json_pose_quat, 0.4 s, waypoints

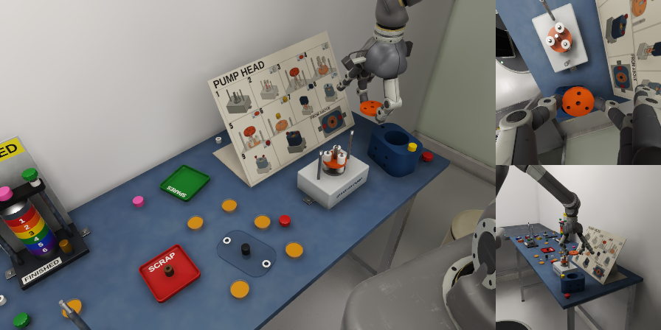R 578 -205 194, 4 -1 -100, 100 -9 4, 52, tips 0 -39 175, 30 106 171, 0 36 178, -30 104 173. Base. Camera -13 329 703, 70 -23 -68, -38 -92 -7
{"arm": {"position": [0.578, -0.205, 0.194], "rotation": [0.016, 0.738, 0.674, 0.012], "gripper": 0.052, "thumb": [0.000, -0.039, 0.175], "index": [0.030, 0.106, 0.171], "middle": [0.000, 0.036, 0.178], "ring": [-0.030, 0.104, 0.173]}, "base": [0.000, 0.000, 0.000]}

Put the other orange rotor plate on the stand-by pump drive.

{"arm": {"position": [0.552, -0.118, 0.185], "rotation": [0.013, 0.770, 0.638, 0.010], "gripper": 0.038, "thumb": [0.000, -0.031, 0.174], "index": [0.030, 0.108, 0.170], "middle": [0.000, 0.025, 0.176], "ring": [-0.030, 0.108, 0.170]}}
